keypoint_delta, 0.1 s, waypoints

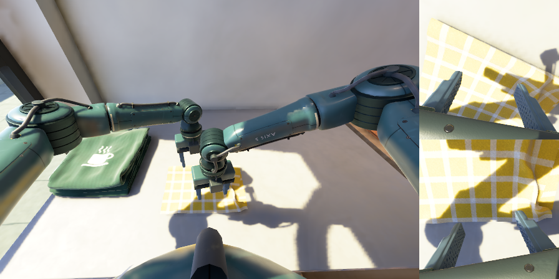R 8 456 267, -1 100 2, 98 0 22, 72. L -55 456 394, 3 100 -7, 97 -1 23, 73. Base. Head 0 41. Camera 1336, 0 66 75, 100 0 0

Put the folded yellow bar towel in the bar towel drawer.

R484512500494500513507500492 L520512509504500493492500515 B500500500 E500504
